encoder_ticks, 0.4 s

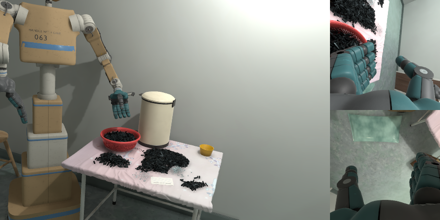R joints 51 13 50 14 -100 -84, 661 -242 1044, 0 0 -100, 0 100 0, 156, tips 0 -96 181, 43 93 184, 14 93 184, -14 93 184, -43 93 184. L joints -39 35 105 -92 9 -72, 340 435 950, 86 -9 -49, 45 -28 85, 58, tips 0 44 180, 43 -40 183, 14 -40 183, -14 -40 183, -43 -40 183. Torso joints 732. Camera 1938 -162 1472, -83 48 -27, 47 87 13
2632,2191,2614,2212,914,1094,156,0,-96,181,43,93,184,14,93,184,-14,93,184,-43,93,184,1608,2444,3247,1006,2154,1231,58,0,44,180,43,-40,183,14,-40,183,-14,-40,183,-43,-40,183,732

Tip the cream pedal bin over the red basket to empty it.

2634,2190,2611,2211,915,1095,156,0,-96,181,43,93,184,14,93,184,-14,93,184,-43,93,184,1575,2385,3256,936,2066,1309,60,0,44,181,43,-42,183,14,-42,183,-14,-42,183,-43,-42,183,732
